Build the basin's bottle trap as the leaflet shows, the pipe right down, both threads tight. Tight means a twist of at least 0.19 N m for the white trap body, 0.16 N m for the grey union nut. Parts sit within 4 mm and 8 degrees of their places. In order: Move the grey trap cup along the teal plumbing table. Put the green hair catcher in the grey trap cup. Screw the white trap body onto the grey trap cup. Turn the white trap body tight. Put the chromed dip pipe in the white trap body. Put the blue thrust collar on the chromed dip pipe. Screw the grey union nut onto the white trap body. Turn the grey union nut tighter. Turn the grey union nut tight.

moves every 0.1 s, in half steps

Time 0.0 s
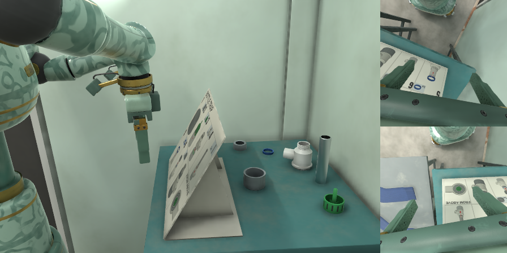C521 R472574406500600500479500598110e454498339 L456585495500600500479500598110e386541483

hold
R498466482500508500500 L489510489
R494414455500518500500 L470524473e464510503
R491388439500524500500 L452528456500500498500e444514503
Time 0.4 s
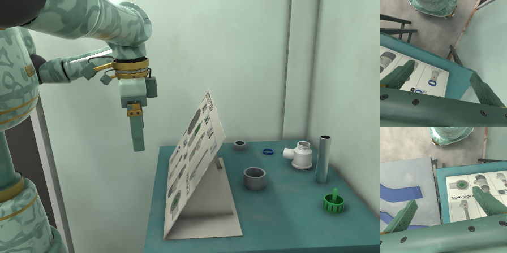C521 R471562400501600500488500599110e453493333 L452589491500600501479499598110e382542483

R488386435500526502500 L435530442e430514496
R490394435500526502500 L429526436e426510495
R492402435498528502500 L428524433e428506492
R492410435498528502500 L428522433e431502490
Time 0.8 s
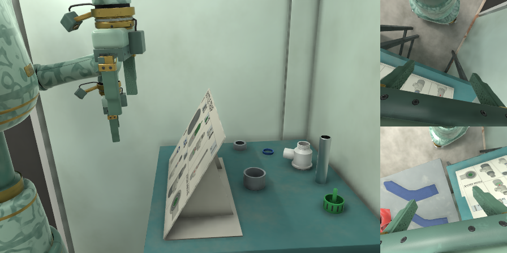C521 R469539385501600500509500600110e447480318 L436594476500600501479499598110e366544481

R490414435500526502500 L428520433e434498494
R490422435500526502500 L428516433e439496491
R490430435498528502500 L426514433498500502500e439492485
R490438435498528502500 L437510442
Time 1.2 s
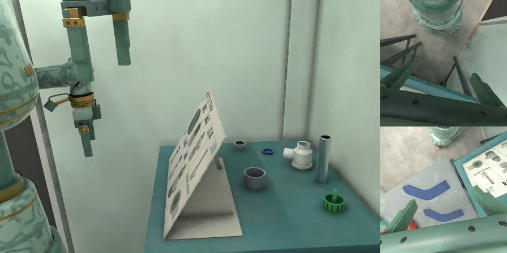C521 R467522371500600500529500596110e436471307 L420598461500600500478500598110e352543479

R492444435498526500500 L454506456
R492452435498526500500 L472504473
R490460435500526502500
R492466437500526502500 L498500500
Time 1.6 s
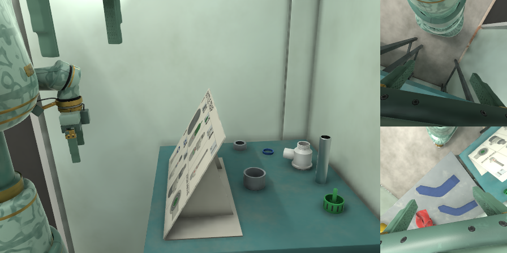C521 R465512356500600501547499588110e424466299 L415598456500600500479500598110e346542477

R492474437498528500500
R492482435498528500500
R492488435500526500500 L500500500
R492494453500518500500
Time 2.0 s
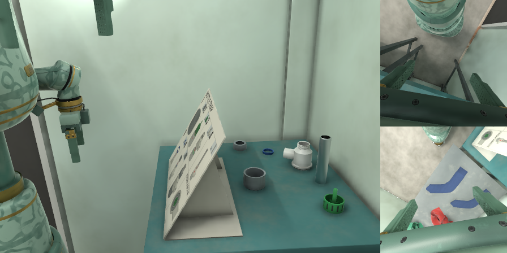C521 R463509342501600501564499577110e412465294 L415599457500600500479500598110e346542477

R496498480
R500500498498502502500
R502500502
hold
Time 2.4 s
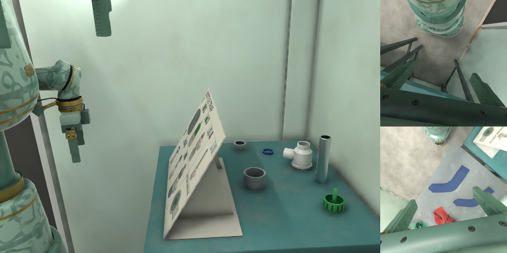C521 R463509341500600500565500576110e410465293 L415599457500600500479500598110e346542477

hold
R500502500 L498504500
R500512500e500512500 L500514500e500514504
R500526502e498526500 L500526500e500528502
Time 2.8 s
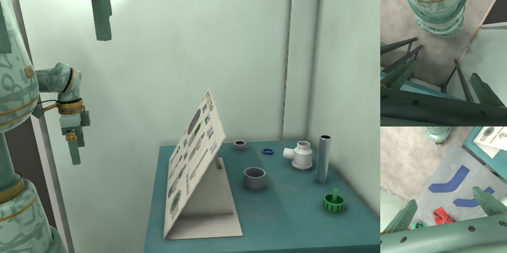C521 R463511341500600500565500576110e410466293 L415601457500600500479500598110e346543477

R500538500e498536500 L500536500e500538500
R502544500e498538500 L500544500e500540502
R500550500e498538500 L500552500e501542506
R500546500e498538500 L500546500e500540504
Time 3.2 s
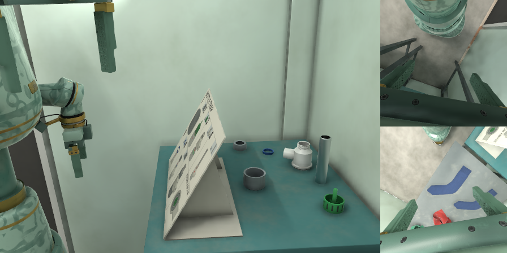C521 R463521341500600500565500576110e410474293 L415611456500600500479500598110e347552478

R500540500e498536500 L500540502e500540502
R500540500e498536500 L500538500e500540500
R498540500e500538500 L500540500e500540500
R500540500e500536500 L500540500e500540500
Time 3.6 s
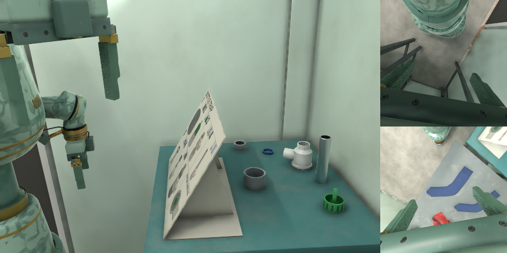C521 R463530341500600500565500576110e410482293 L415620456500600500479500598110e347561478

R500540500e500536500 L498540500e500540502
R500538502e500536500 L500538500e500540500
R500538502e500536500 L500540502e500540500
R500542500e498536500 L500542502e500540500
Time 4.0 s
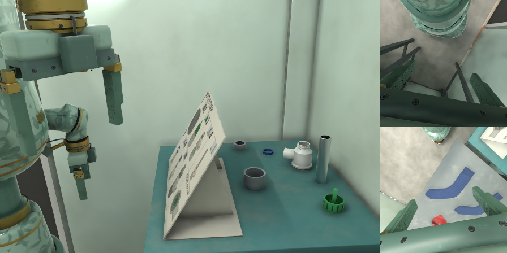C521 R463539341500600500565500576110e410490293 L415629457500600500479500598110e347570478

R500540500e498534500 L500542500e500540502
R500538500e498530500 L500538498e500538502
R500534500e498526500 L500534500e500538500
R498526500e498524500 L500524500e496538496
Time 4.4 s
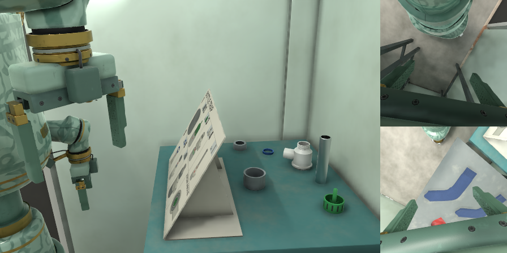C521 R463547341500600500565500576110e409497293 L415638457500600500479500598110e347578479

R498514500 L500514500e498524496
hold
hold
hold
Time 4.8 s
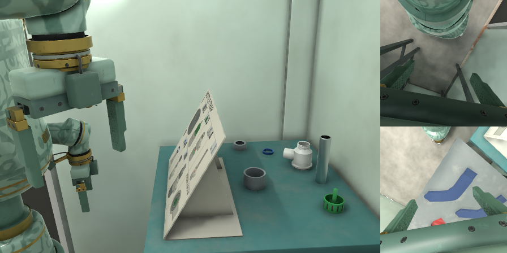C521 R463548341500600500565500576110e409499293 L415638457500600500479500598110e347581478

hold
hold
B502500505
B507500514
B512500524
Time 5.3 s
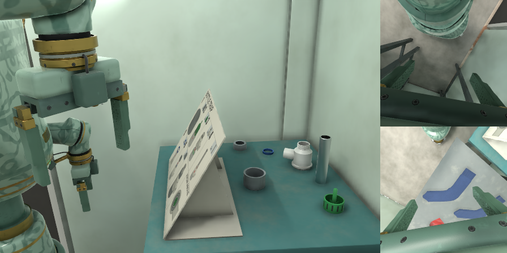C521 R466548343500600500564500577110e413499294 L416638458500600500477500597110e347581478

B516501533
B520501542
B523501549
B527501557
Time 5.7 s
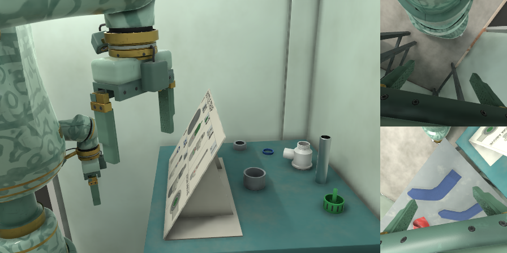C521 R484548358500600500554500584110e437499303 L420639465500600500465500594110e349581477

B530501563
B532502567
B534502570
B535502573
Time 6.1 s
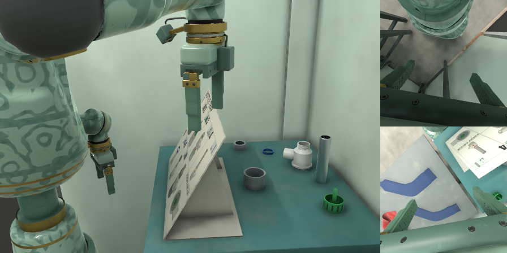C521 R509549387500600500535500594110e475499324 L424639479500600500447500585110e352581476

B536503574
B535503572
B534502571
B532502567
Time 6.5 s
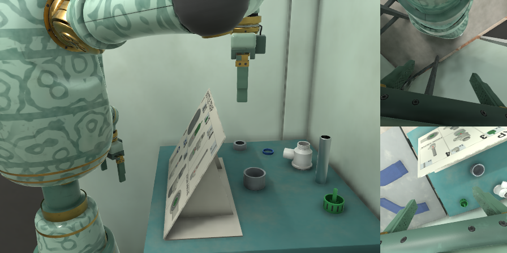C521 R529549424500600500514500599110e510499355 L426639495500600500429500570110e356581476

B530502563
B527501557
B524501550
B520501542
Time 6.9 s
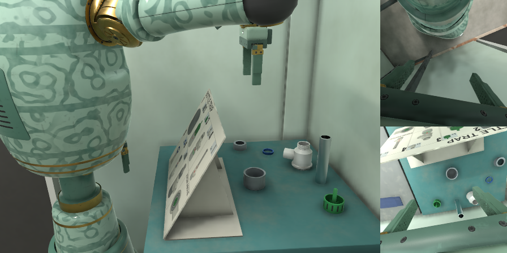C521 R538549456500600500496500600110e532499384 L425639508500600500418500557110e360581476

B516500533
B512500524
B507500514
hold
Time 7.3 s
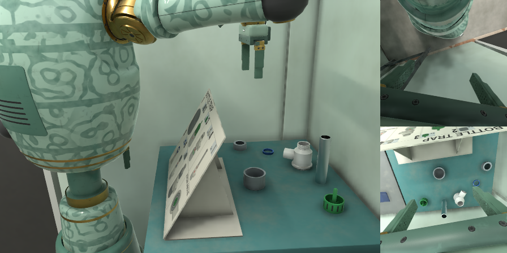C521 R541549471500600499488501599110e540499398 L423639513500600500413500550110e361581477

hold
hold
E488500
E462501
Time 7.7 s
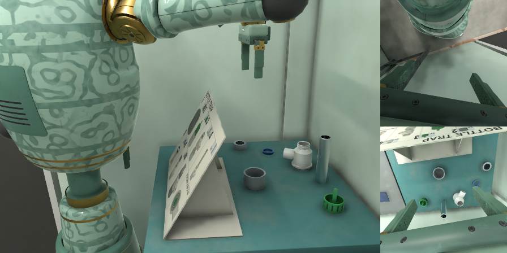C521 R541548470500600500488500599110e540499398 L423639513500600500413500550110e361581477

E428502
E400503
E386503
E391503
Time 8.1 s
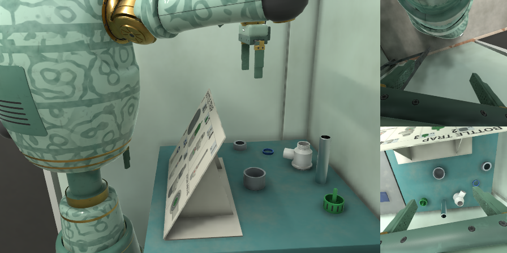C521 R541548470500600500488500599110e540499398 L423639513500600500413500550110e361581477

E413502
E447501
hold
hold
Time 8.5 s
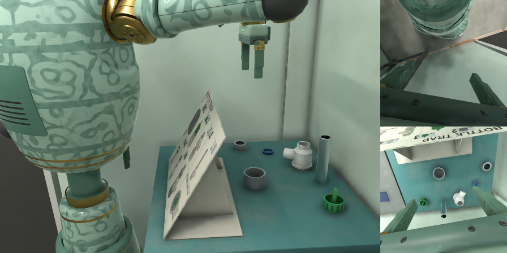C521 R541548470500600500488500599110e540499398 L423639513500600500413500550110e361581477

hold
hold
hold
hold
R502528492500516500482
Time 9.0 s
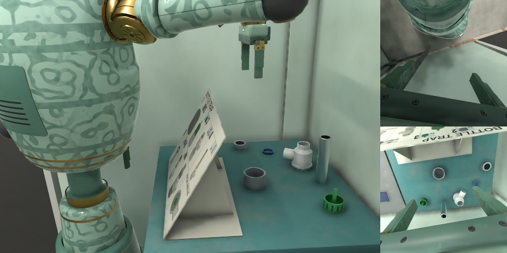C521 R541549470500600500490500599110e540499398 L423639513500600500413500550110e361581477

R503558486500530500500
R503580486500534500500
R505590489502536498500
R505594489502536498500
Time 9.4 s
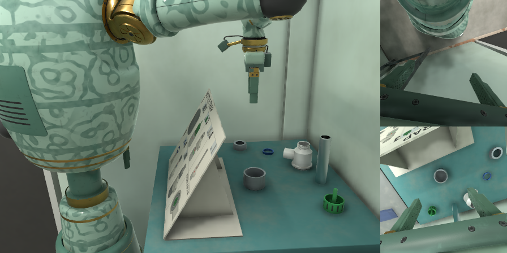C521 R542568467500600500517500599092e539498396 L423639513500600500413500550110e361581477

R503596488500536500500
R502596490500534500500
R502596492500534498500
R504596491500536498500
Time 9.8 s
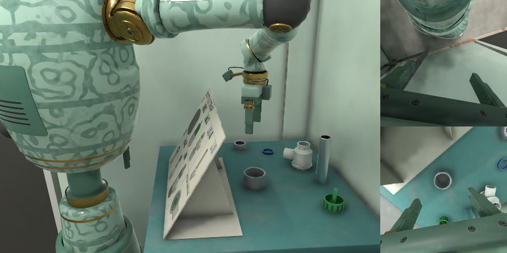C521 R543590465500600499542501591092e541503399 L423639513500600500413500550110e361581477

R502596490500536500500
R502596490500534500500
R504594491500534498500
R504576491500536498500
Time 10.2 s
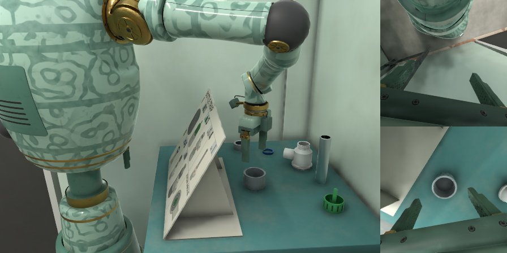C521 R543611463500600499565501576092e543513404 L423639513500600500413500550110e361581477

R501552494500534498500
R501526496500520498500
hold
hold
hold
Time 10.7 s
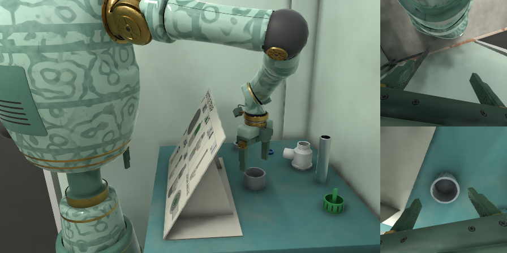C521 R544616462500600500574500567092e543517405 L423639513500600500413500550110e361581477

hold
hold
R500498502
R502498502
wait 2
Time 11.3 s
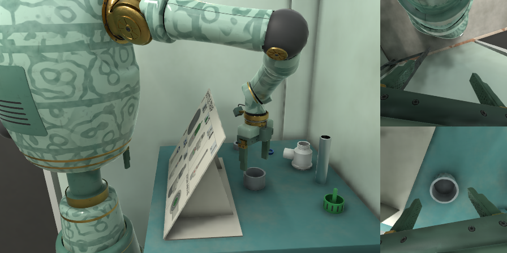C521 R544616463500600500574500567092e543517405 L423639513500600500413500550110e361581477

hold
R500524500
R500546500
R500550500502500500500
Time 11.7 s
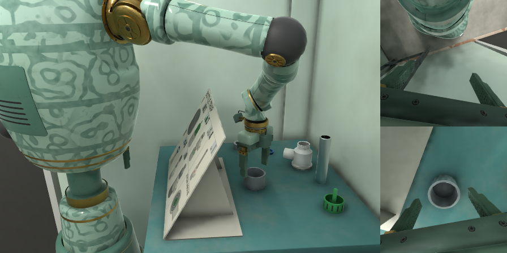C521 R544622463500600500574500567092e543520407 L423639513500600500413500550110e361581477

R500544498
R500534500500500500500
R500522500
R500510500
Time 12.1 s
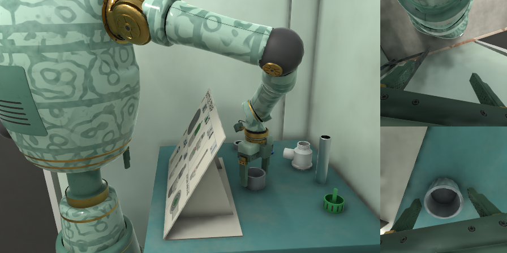C521 R544629463500600500574500567092e543525409 L423639513500600500413500550110e361581477

hold
R500500500
R500500500500500500460
R500500500500500500460
R500500500500500500460
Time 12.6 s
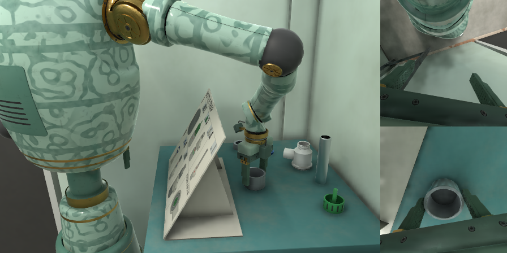C521 R544629463500600500574500567066e543526409 L423639513500600500413500550110e361581477

R500500500500500500460
R500500500500500500490
R500500500500500500490
R500500500500500500490
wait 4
R512478501
R527460500
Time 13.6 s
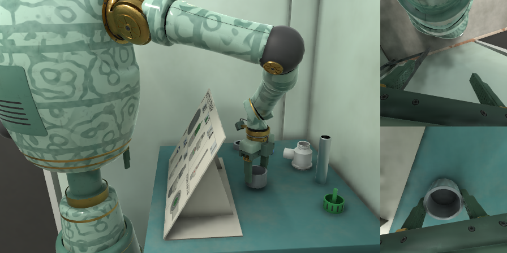C521 R546626463500600500574500567065e543524408 L423639513500600500413500550110e361581477

R536474502
R540498503
R526516502
R508524502
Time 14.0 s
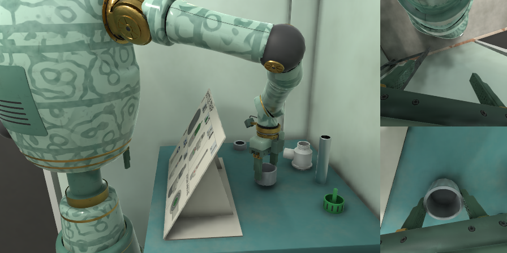C521 R552626463499600500574500567065e543523409 L423639513500600500413500550110e361581477

R500522500
R498514500
R500508498
hold
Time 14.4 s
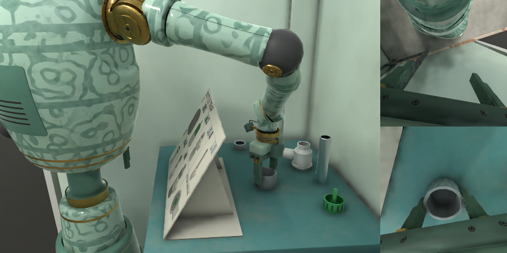C521 R553629463500600500574500567065e543526410 L423639513500600500413500550110e361581477

R500500500
hold
R500500500500500500521
hold
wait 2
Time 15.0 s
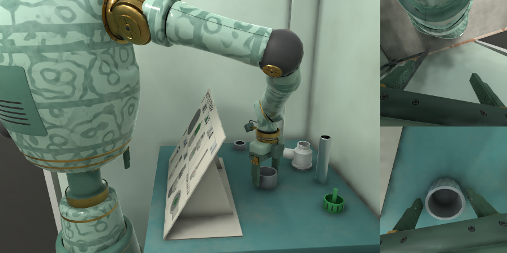C521 R553629463500600500574500567086e543526410 L423639513500600500413500550110e361581477

R500494500
R502468498
R510442492500502500460
R531436472500512500460
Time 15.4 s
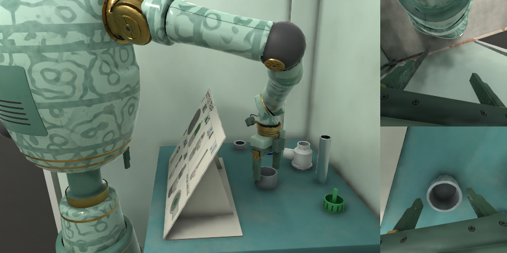C521 R554622462500600500575500567076e543521408 L423639513500600500413500550110e361581477

R554440451500522500469
R570450436500526500500
R575460433500526502500
R577468434500526502500
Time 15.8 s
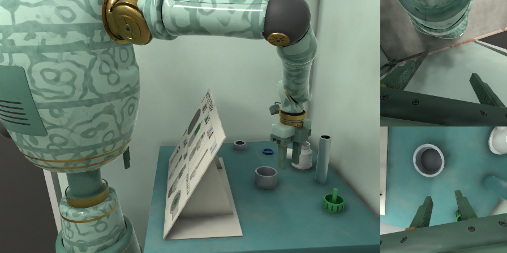C521 R568611450500600500586500552045e542509401 L423639513500600500413500550110e361581477

R579476432500528500500
R580486428498528500500
R575498431498526500500
R559512448500526498500
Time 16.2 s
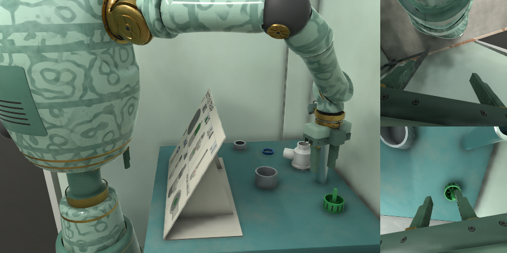C521 R585608434499600500594501533045e541507400 L423639513500600500413500550110e361581477

R538522468500524498500
R518518484498516498500
hold
R500500498
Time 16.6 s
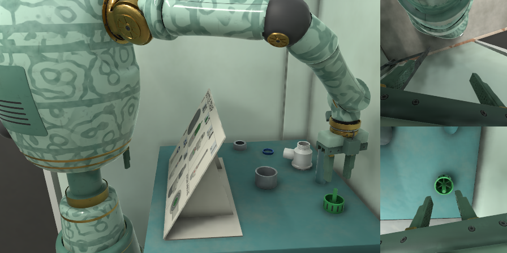C521 R591611430500600500598500521045e542510402 L423639513500600500413500550110e361581477

hold
R500504500
R500522500
R500542498
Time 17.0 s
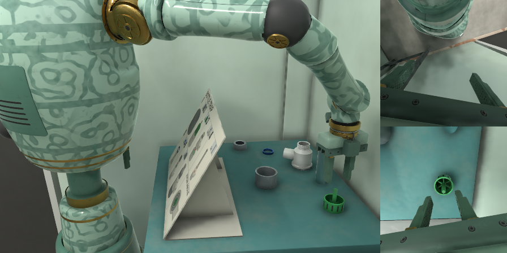C521 R591613430500600500598500521045e542512402 L423639513500600500413500550110e361581477

R500548500
R500544500
R500532500500500500500
R500522500
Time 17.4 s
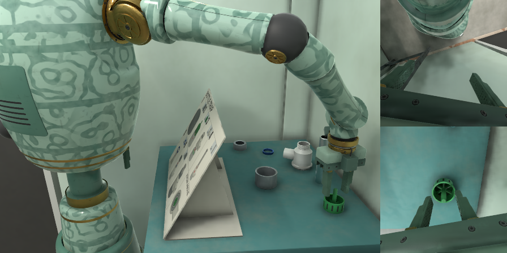C521 R591622430500600500598500521045e543519405 L423639513500600500413500550110e361581477

R500512500
hold
hold
R500500502500500500460
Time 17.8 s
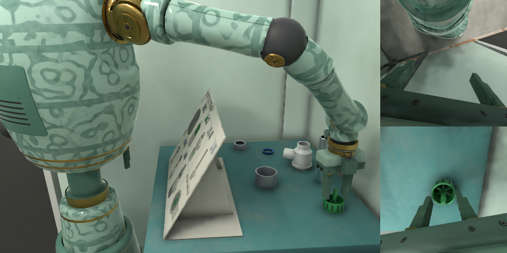C521 R591624430500600500598500521045e543520406 L423639513500600500413500550110e361581477

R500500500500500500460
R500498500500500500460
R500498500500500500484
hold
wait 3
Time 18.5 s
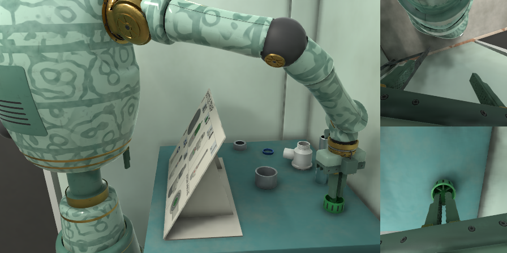C521 R591624430500600500598500521009e543520406 L423639513500600500413500550110e361581477

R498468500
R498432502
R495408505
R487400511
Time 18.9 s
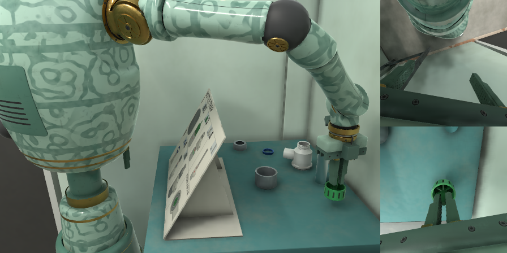C521 R590612430501600500598500521010e542510402 L423639513500600500413500550110e361581477

R469410528e484438470
R448432546e483458474
R431470558e491476488
R423502566e500500500
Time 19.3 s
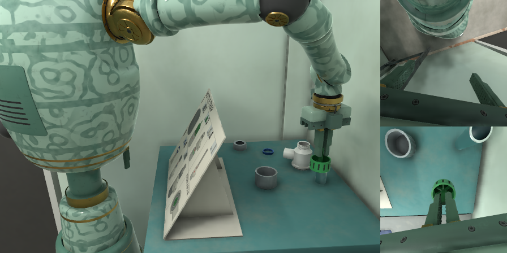C521 R580597439501600500598499521009e539500397 L423639513500600500413500550110e361581477

R420522570e506518508
R422528570
R423532568
R426534565
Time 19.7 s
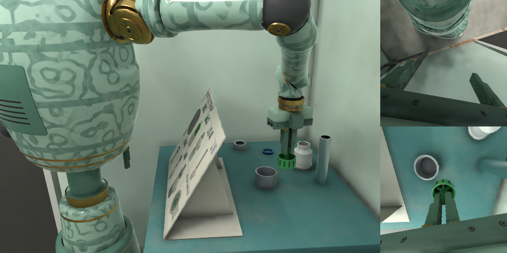C521 R562603455500600500598500521009e541506400 L423639513500600500413500550110e361581477

R439528552
R457520537
R477510519
hold
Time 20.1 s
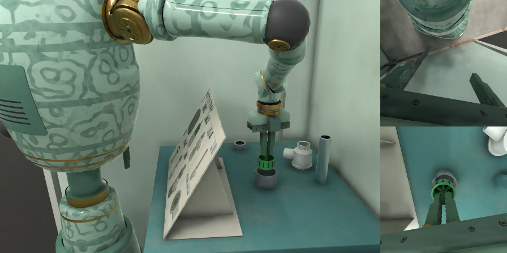C521 R552608463500600500598500521009e543512404 L423639513500600500413500550110e361581477

hold
hold
R504510501
R505520503
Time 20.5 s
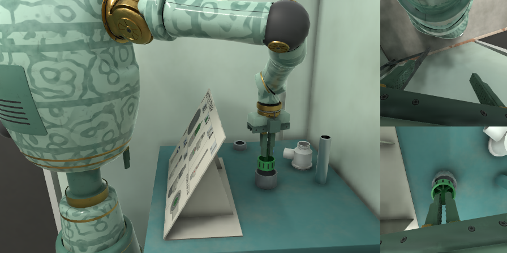C521 R553610463500600500598500521009e543513404 L423639513500600500413500550110e361581477

R503524503
R502524500
R500530500
R500536500
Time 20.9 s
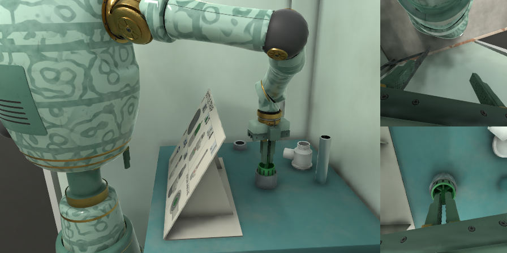C521 R553616464500600500598500521009e543517406 L423639513500600500413500550110e361581477

R500536498
R500530500
R500522500
R500514500
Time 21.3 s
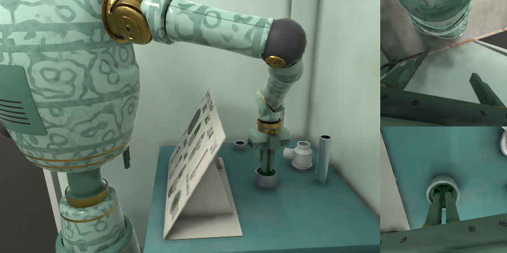C521 R553622463500600500598500521009e544521408 L423639513500600500413500550110e361581477

hold
hold
R500500500
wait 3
R500500500500498500517
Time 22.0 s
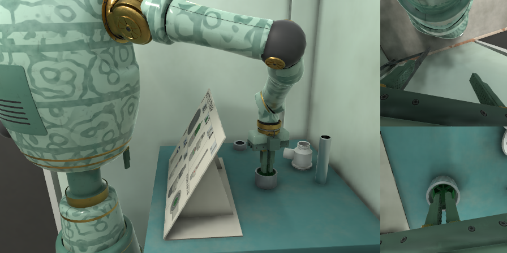C521 R553623464500600500598500521009e544522409 L423639513500600500413500550110e361581477

hold
hold
hold
R502486502500506500500
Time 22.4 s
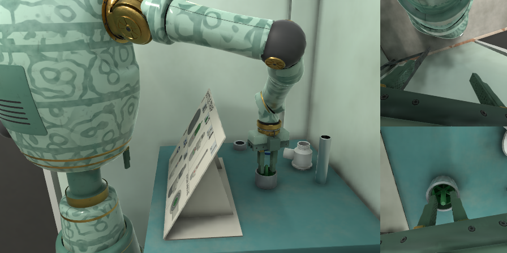C521 R553623464500600500598500521026e544522409 L423639513500600500413500550110e361581477

R509462506500516500500
R525450516500522500540
R546454531500522500540
R560460544500522500540
